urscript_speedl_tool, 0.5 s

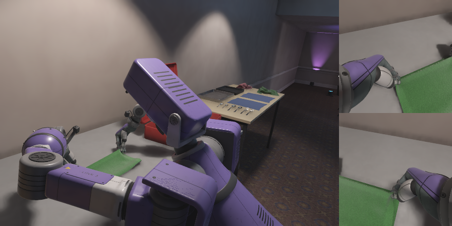R -196 569 1080, 3 84 -53, -74 38 56, 0, tips 15 43 124, 22 52 126, 4 44 122, -12 47 122. L -338 570 875, 55 83 14, 71 -37 -60, 0, tips 18 -44 124, 22 -57 128, 5 -44 122, -13 -47 122. Base. Camera 604, 3 31 95, 100 -9 0

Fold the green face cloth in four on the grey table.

speedl(in_tool([-0.002, 0.002, -0.002, 0.00, 0.00, 0.00]), a=5) # right
rq_move(203) # right
set_thumb([-0.015, -0.116, 0.059]) # right
set_index([0.009, 0.093, 0.035]) # right
set_middle([-0.002, 0.057, 0.016]) # right
set_ring([0.000, 0.029, 0.000]) # right
speedl(in_tool([-0.001, -0.002, -0.001, 0.00, 0.00, 0.00]), a=5) # left
rq_move(205) # left
set_thumb([-0.015, 0.119, 0.059]) # left
set_index([0.005, -0.087, 0.032]) # left
set_middle([-0.002, -0.052, 0.014]) # left
set_ring([0.000, -0.032, 0.000]) # left
set_base([0.000, 0.000, 0.000])
